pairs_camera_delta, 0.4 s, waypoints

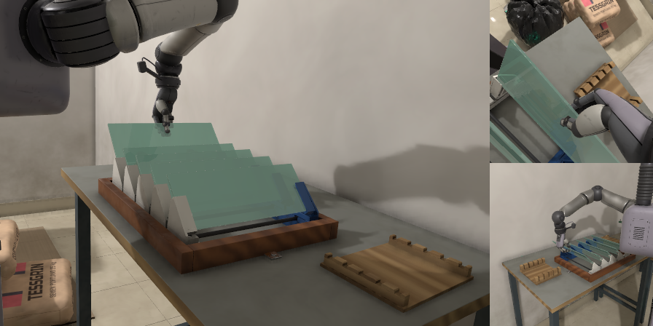R -201 -81 1070, 30 86 -42, -48 51 71, 0, tips 13 34 103, 20 44 106, 5 44 104, -8 37 47. Base. Camera 1113, 7 -97 -22

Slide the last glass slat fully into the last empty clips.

position x=+6 y=+13 z=-7 rotation rx=-0.1 ry=-0.1 rz=-0.1 thumb thumb_x=+7 thumb_y=+43 thumb_z=-34 index index_x=-8 index_y=-28 index_z=-19 middle middle_x=-2 middle_y=-23 middle_z=-17 ring ring_x=+0 ring_y=+0 ring_z=+0 | base forward=+0 left=+0 turn_left=+0.0
